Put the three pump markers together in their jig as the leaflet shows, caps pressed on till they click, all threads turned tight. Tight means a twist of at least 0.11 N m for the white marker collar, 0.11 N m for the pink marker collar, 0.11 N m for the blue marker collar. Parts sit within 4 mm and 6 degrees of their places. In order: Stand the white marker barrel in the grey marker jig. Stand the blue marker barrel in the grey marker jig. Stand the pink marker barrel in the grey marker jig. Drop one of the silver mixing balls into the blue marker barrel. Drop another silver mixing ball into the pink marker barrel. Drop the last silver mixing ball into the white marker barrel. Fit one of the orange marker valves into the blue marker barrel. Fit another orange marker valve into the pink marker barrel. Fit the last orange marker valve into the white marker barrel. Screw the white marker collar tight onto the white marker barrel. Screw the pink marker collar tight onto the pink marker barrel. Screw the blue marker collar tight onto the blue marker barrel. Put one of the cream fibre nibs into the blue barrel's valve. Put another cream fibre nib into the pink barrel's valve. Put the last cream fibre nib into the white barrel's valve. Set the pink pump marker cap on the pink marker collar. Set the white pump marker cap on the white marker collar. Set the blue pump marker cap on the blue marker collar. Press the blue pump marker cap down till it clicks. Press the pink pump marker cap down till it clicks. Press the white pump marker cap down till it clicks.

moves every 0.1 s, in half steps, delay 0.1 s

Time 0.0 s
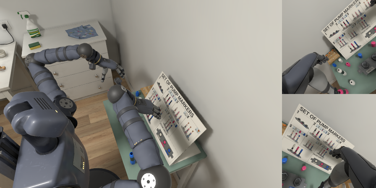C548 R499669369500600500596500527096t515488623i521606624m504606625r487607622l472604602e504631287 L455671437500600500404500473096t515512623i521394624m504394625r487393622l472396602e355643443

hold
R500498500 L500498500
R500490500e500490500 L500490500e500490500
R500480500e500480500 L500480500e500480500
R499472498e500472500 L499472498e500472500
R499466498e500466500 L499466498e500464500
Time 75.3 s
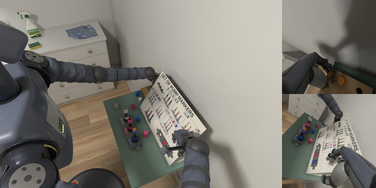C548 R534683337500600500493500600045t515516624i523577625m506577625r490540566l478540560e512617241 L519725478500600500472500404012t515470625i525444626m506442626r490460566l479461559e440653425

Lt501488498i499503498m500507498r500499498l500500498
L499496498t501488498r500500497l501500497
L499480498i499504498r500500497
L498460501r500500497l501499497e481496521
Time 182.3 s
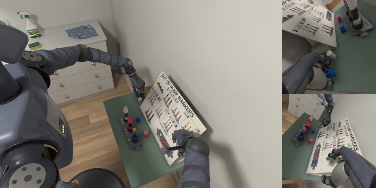C548 R534683337500600500493500600045t515516624i523577625m506577625r490540566l478540560e512617241 L488729461500600500431500573022t515472625i524435625m506435626r490460566l478461559e416636451

Lt500493498i500502499m500503498r500500499
Lt501487496i499504498m500505497r500500497l501500498
Lt501484495i499507498m500507497
L500496500t501486495r500500497l501499497
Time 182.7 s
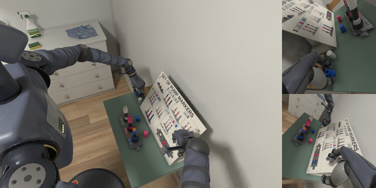C548 R534683337500600500493500600045t515516624i523577625m506577625r490540566l478540560e512617241 L488729461500600501431500572019t515470625i524436625m506436625r490460565l479461559e416637451

L499480498t501486496i499508498m500508497r500500497
L500460494500498500500r500500497l500500498
L506438479500490500500r500500497l500500498
L507426459500480500500
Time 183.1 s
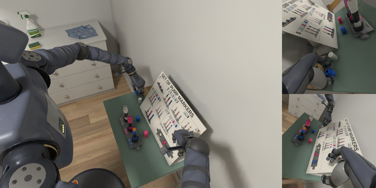C548 R534683337500600500493500600045t515516624i523577625m506577625r490540566l478540560e512617241 L488724460500600501431500572018t515470624i524437625m506436625r490460561l479460555e414634453

L512428440500470500500t502486496i499507498r500499497l500499498e455436528
L514438427498462501500e469432522
L513452429498462501500r500499498l500499498
L512464437497468500500
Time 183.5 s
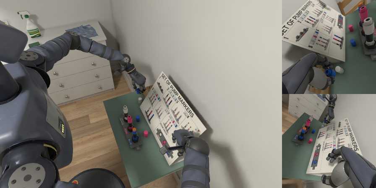C548 R534683337500600500493500600045t515516624i523577625m506577625r490540566l478540560e512617241 L491709449500600501417499556018t515470624i524437625m506436625r490459558l479459553e405620459

L511470443499472498500r500499498l500499498e520442504
L508476448500474500500e523446502
L508478451498476501500e513472500
L504482452498476501500r499499500
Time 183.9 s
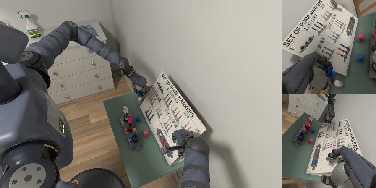C548 R534683337500600500493500600045t515516624i523577625m506577625r490540566l478540560e512617241 L493702436500600501407500536018t515470624i524437625m506436625r490458556l478458551e408608460

L505482454498476501500e490520501
L503482439498470501500e486544499
L503476421500462500500
L502472407502456499500
